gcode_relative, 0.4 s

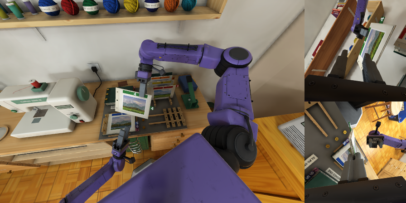R 441 -175 1009, -36 41 -84, -60 59 54, 4. L 351 -16 903, 42 -57 71, 42 -57 -70, 36. Base. Head -31 54. Camera 113 -38 1424, 50 -31 -81, -52 -85 0

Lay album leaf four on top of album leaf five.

T1 G91 G1 X-0.4 Y47.5 Z12.3 A4.8 B6.6 C-5.1 S0.0
T2 G91 G1 X6.0 Y-8.0 Z9.8
